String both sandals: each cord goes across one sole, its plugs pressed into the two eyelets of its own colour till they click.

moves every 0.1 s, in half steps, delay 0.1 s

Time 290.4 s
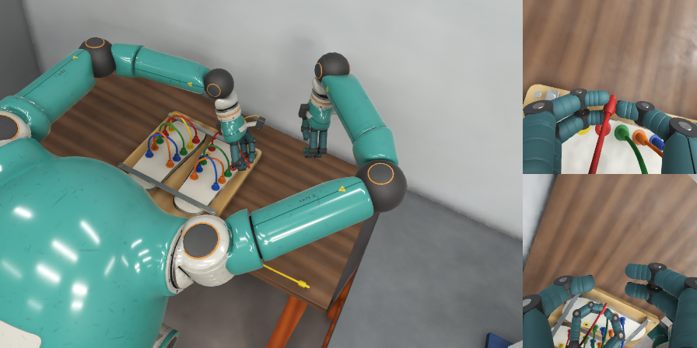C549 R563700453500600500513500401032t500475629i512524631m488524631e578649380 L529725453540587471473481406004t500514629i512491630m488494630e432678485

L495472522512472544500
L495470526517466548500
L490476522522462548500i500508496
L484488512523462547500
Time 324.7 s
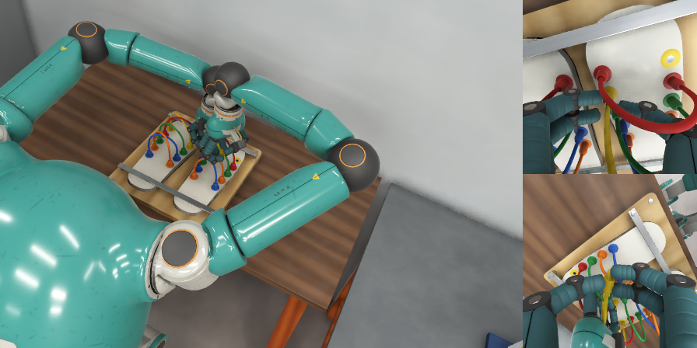C549 R509702439499600503413501450005t500487629i512509631m488509630e564642385 L502727464499600500573501432015t500516629i512485631m488483631e431663478

hold
Lm500502500
L500500500501500502500t500496500i500505500m500504500
L498500501510500508500t500495500m500505500
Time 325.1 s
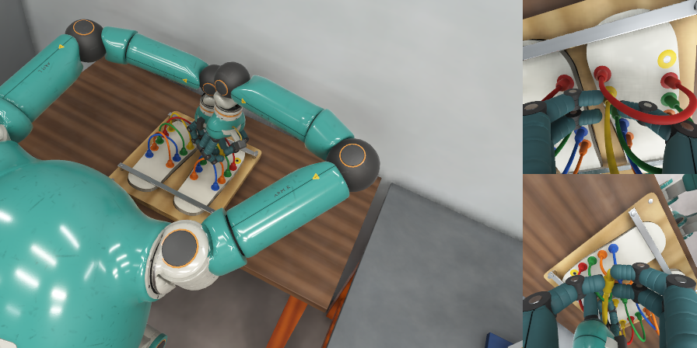C549 R510702439499600503413501450005t500487629i512509631m488509630e564642385 L502726464500600500573500432014t500516629i512486631m488485631e429662479

L499500503515500514500i500505500m500505500
L501500502512500512500t500496500i500506499m500505500
Lt500497500i500505500m500505500
Lt500496500i500505500m500505500
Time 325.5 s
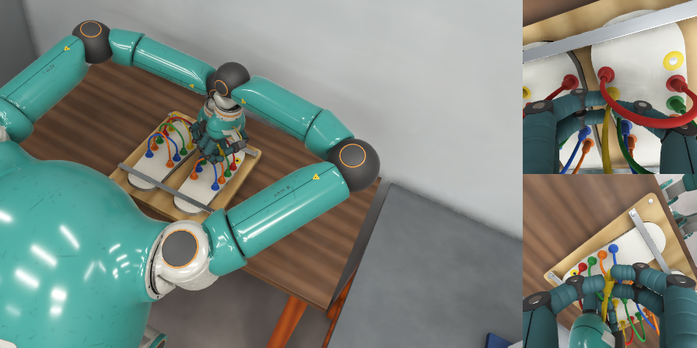C549 R510702439499600503413501450005t500487629i512509631m488509630e564642385 L502726465492599508573511432002t500511629i512492631m488491631e434661476

Lt500496500m500504500
Lt500496500i500505500m500505500
Lt500496500i500505500m500505500
L500508500t500496500m500505500
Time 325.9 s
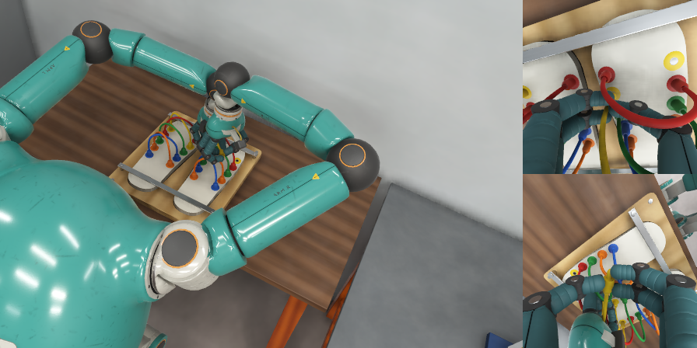C549 R509702439499600503413501450005t500487629i512509631m488509630e564642385 L502726465492599508573511432000t500507630i512497631m488496631e434661476

L500516500t500495499
L503524498t500497499m500501499
L504530495t500499499i500504497m500502498
L502536496498500501500t500497498i500506496m500504497
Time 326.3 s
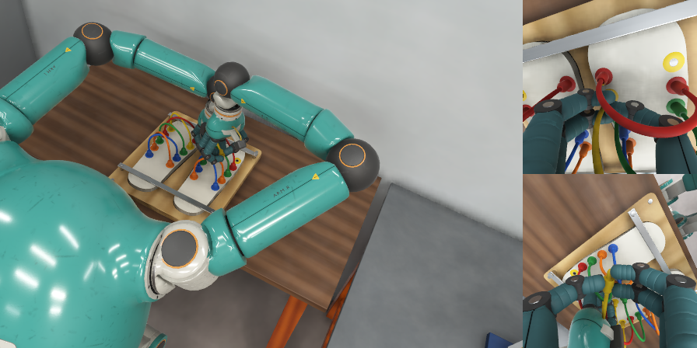C549 R509702438499600503413501450005t500487629i512509631m488509630e564642385 L503728464493599508573511432000t500504628i512498631m488498631e434662476

L500536500t500496498i500507496m500506497
L498532501
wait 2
L498516501t500499502i500503500m500502500
L497502502498500501500t500508504i500493502m500491502e497494502
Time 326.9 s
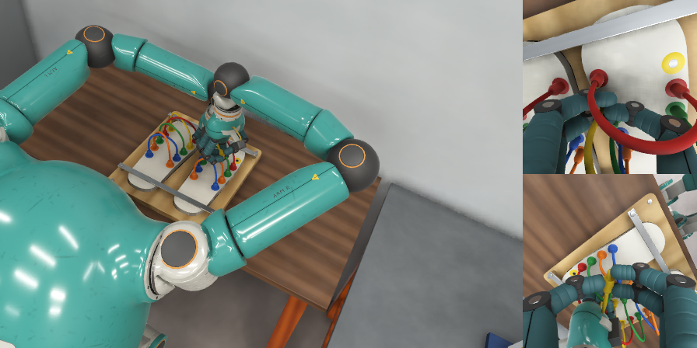C549 R509702438499600503413501450005t500487629i512509631m488509630e564642385 L504730464493599508573510432000t500503625i512499629m488500629e435663475

L495490503491500493500t500518506i500482502m500486501e474492511
L493482504486500485500t500521504i500478502m500482501
L493476504488500488500m500483501
R503498501500496500500 L498472501i500491500
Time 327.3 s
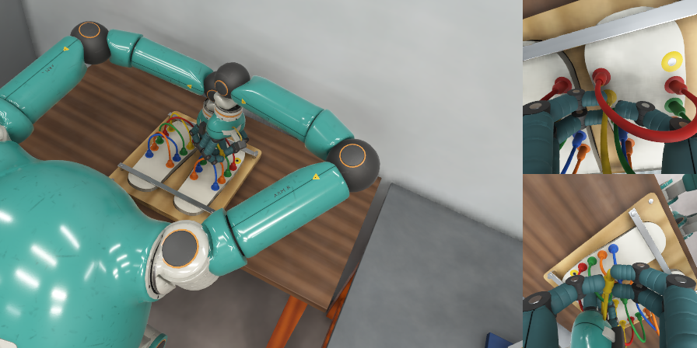C549 R510702439499600503413500450005t500487629i512509631m488509630e564643385 L503728464498600502573503432014t500518630i512485631m488488630e431662478

R523504507499478498500 L504460502
R543508516497458499500 L507442508m500497500
R554508524497442499500 L507424524
R560508529496434498500e510518497 L504418542
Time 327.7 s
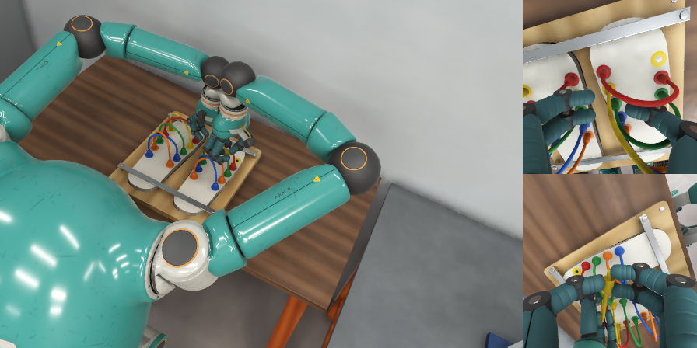C549 R516703441499600502426501433005t500487629i512509631m488509630e566646384 L503717466500600500573500432031t500525630i512476631m488477631e429657477

R557510540496430498500e502512508 L484440554500498500500
R549510550497430499500 L462470558
R540512558499428503500 L458488551500498500500
R531518563500430507500 L468494536
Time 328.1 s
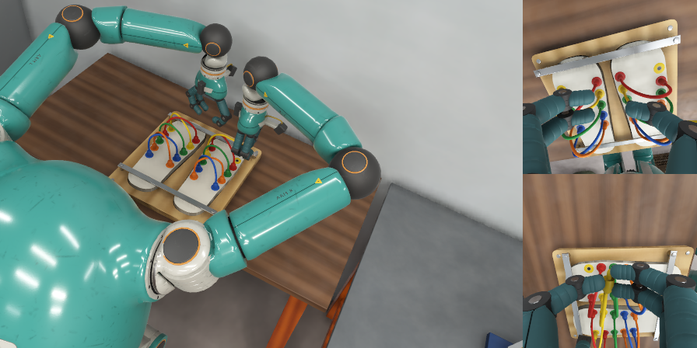C549 R526705449500600500463500407005t500487629i512509631m488509630e567648386 L500706476500600500574500432032t500525630i512476631m488476631e425653478

R514532562498434515500 L485496518
R493548558498438524500
R480558552500444531500
R476558545502452531500
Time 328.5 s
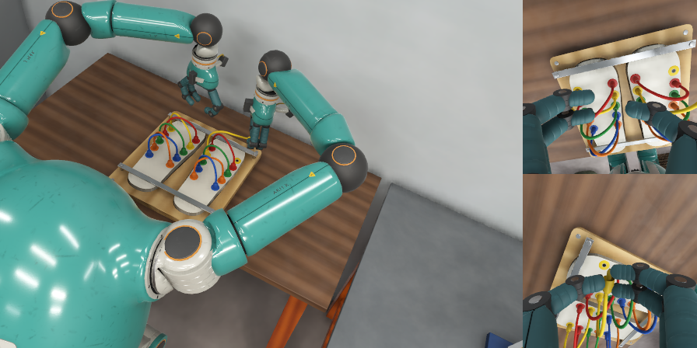C549 R529711462489599497512498401005t500487629i512509631m488509630e565656396 L495705481500600500574500433032t500525630i512476631m488476631e421653480

R478548537505462527500
R483536526503472521500
R492520514502486511500
hold
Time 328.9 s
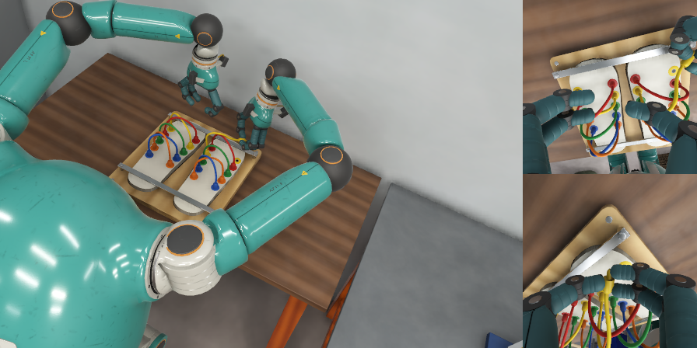C549 R524722471471595492541505409005t500487629i512509631m488509630e562667403 L495705481500600500574500433032t500525630i512476631m488476631e421653480

hold
hold
R500498500500496500500t500504498i500496498m500495497 Lt500503500i500497500m500496500
R500498500501494502500t500501499i500499499m500498499 Lt500505500i500495500m500495500
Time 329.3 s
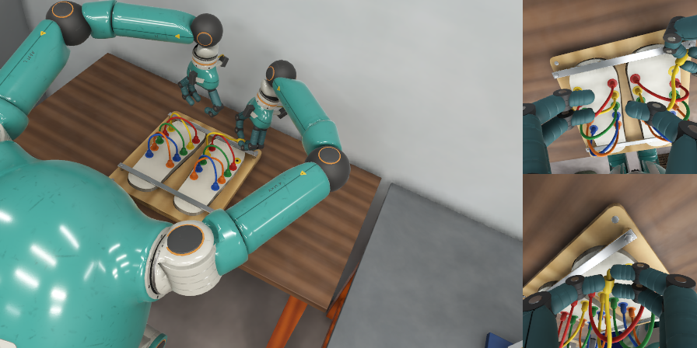C549 R524722471470595492542506410005t500487629i512509631m488509630e562667404 L495705480500600500574500433032t500525630i512476631m488476631e421653480

Rt500499500i500501500m500501500
R500500500502500499500t500498500i500502500m500502500
Rt500497500i500504501m500503500
R503498501t500496500i500505500m500504500 L501500497500502500500
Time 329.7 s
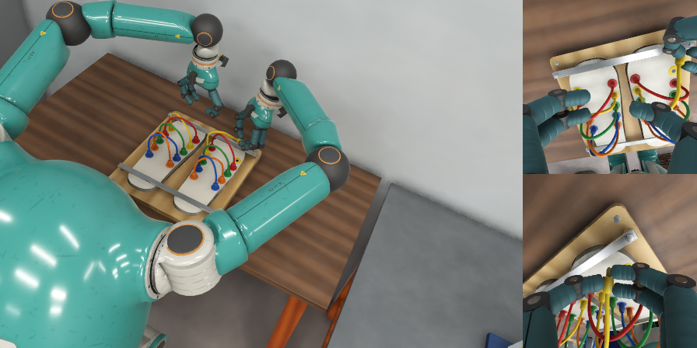C549 R524722471470595492545507411008t500485629i512510631m488510631e562667404 L495705481500600500574500433041t500530630i512471631m488471631e421653480

R519488505t500489500i500514500m500513500 L511500487496514493500
R539474507499502498500t500492500 L522500470490530487500
R560460499498508497500i500509500 L533500457486544480500
R571452483498512489500 L539502448483552473500
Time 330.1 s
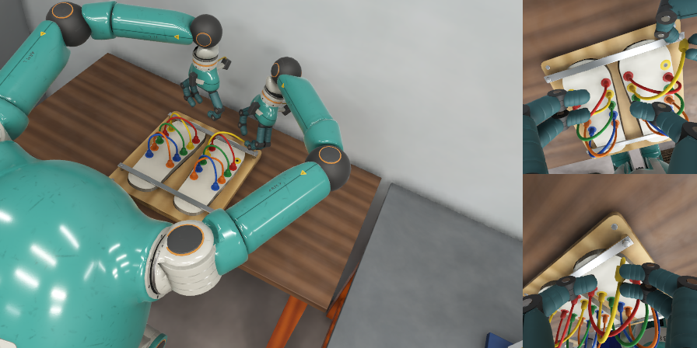C549 R528719472471595492544506410027t500476630i512520631m488520631e562666404 L498705477505600496566494425042t500530630i512471631m488471631e421654480

R575454457499518482500e525458448 L543500444483558468500
R568458438501522478500 L544498441487558466500e500532507
R564460429502522476500 L546500440489558462500e502532508
R563462430502522476500 L546500440492556460500
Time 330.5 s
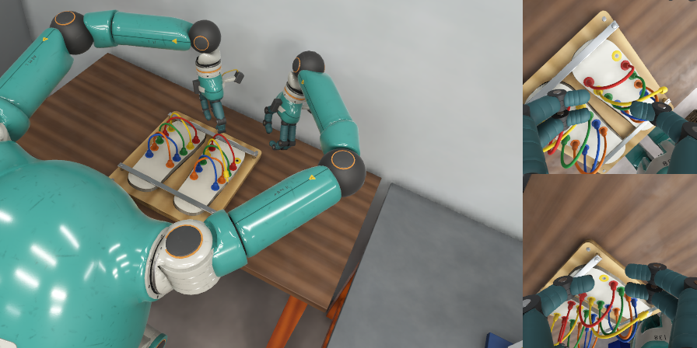C549 R544710464481598496532502405032t500475629i512524631m488524631e567658393 L508705465522595480526474407042t500530630i512471631m488471631e421661482

R554470439502520480500 L542502442496554458500
R544472450502516485500 L541500445496552455500
R535478460502512487500 L538510451499544459500
R525486471501510490500 L530522461501534467500
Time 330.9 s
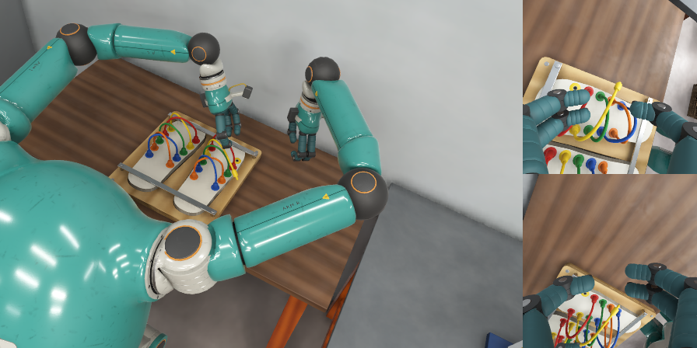C549 R556702450496600500518500402032t500475629i512524631m488524631e572654378 L518705452539585464477471407042t500530630i512471631m488471631e422670483

R514492485 L517532478500520481500
L507538491500508493500
L500524500
L498508501
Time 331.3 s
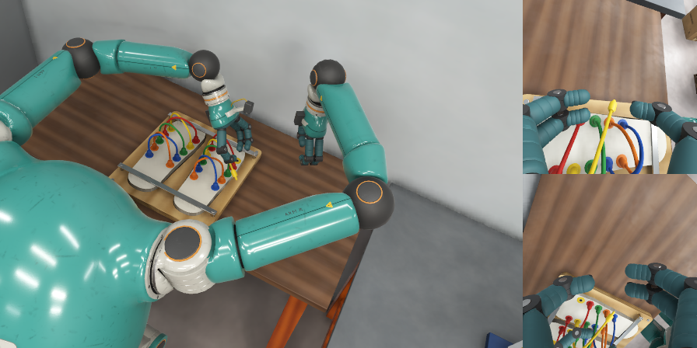C549 R560700446500600500514500401032t500475629i512524631m488524631e573653373 L522711446545578457458477413042t500530630i512471631m488471631e423679483

hold
hold
L499512494505506504500t500493500i500505500m500505500
L496522486510512508500
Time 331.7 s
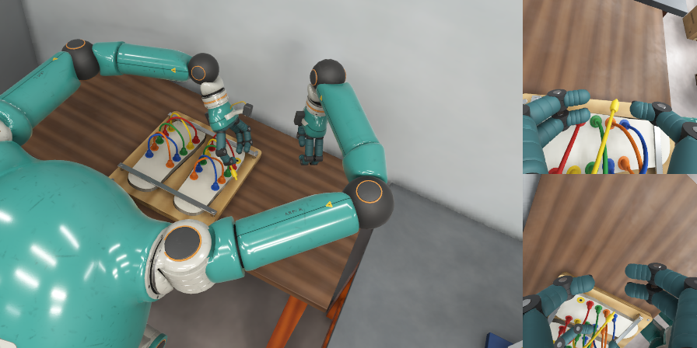C549 R560700447500600500514500401032t500475629i512524631m488524631e573653374 L522712446545578457457477413041t500530630i512471631m488471631e423680483

L495528480512516512500i500505500m500505500
L495530480513518513500i500505500m500505500
L495532484511514510500t500499500i500505500m500505500
L497532490507510508500t500498500i500505500m500505500
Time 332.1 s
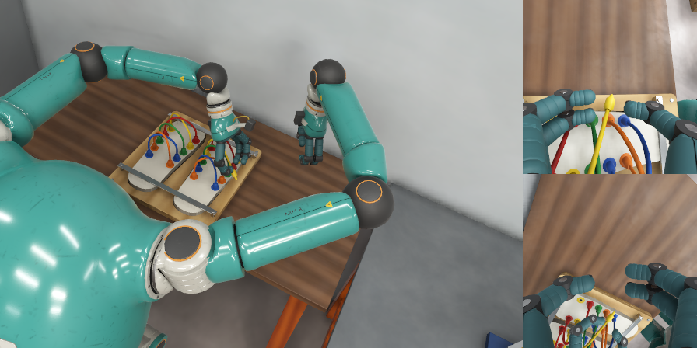C549 R560700447500600500514500401032t500475629i512524631m488524631e573653374 L521718442533585460449481417028t500523630i512478631m488478631e428679481

L495528496505506504500t500497500i500505500m500505500
L498518497504504502500t500497500i500505500m500505500
L499508498t500496500i500505500m500505500
Lt500496500i500505500m500505500
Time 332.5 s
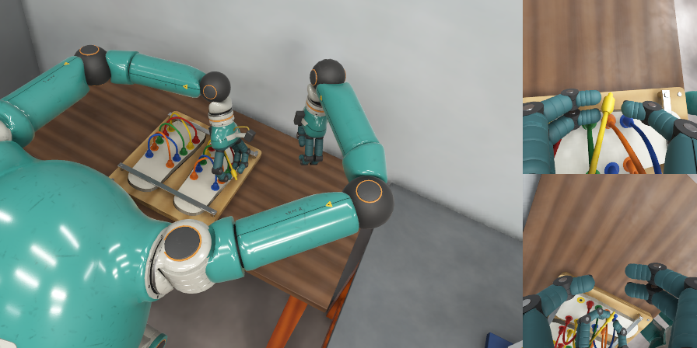C549 R560700447500600500514500401032t500475629i512524631m488524631e573653374 L520724441529588461446482418019t500520630i512484631m488484631e430680480

L500500500t500496500i500505500m500505500
Lt500496500i500505500m500505500
Lt500496500i500505500m500505500
Lt500495500i500505500m500505500
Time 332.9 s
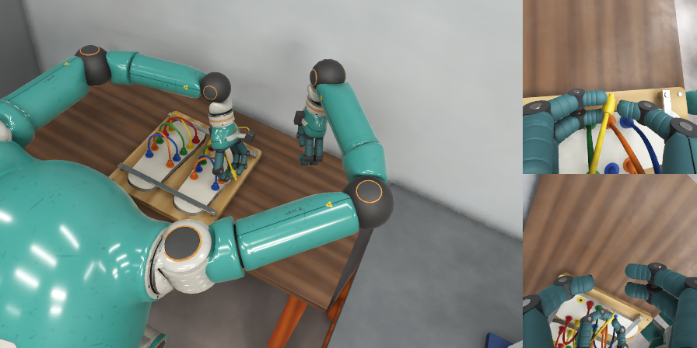C549 R560700447500600500514500401032t500475629i512524631m488524631e573653374 L520724441529588461446482418009t500516630i512489631m488490631e431680479

Lt500495499i500505499m500505499
Lt500499498i500502498m500501499
Lt500497497i500504497m500502498
Lt500494495i500506496m500504497
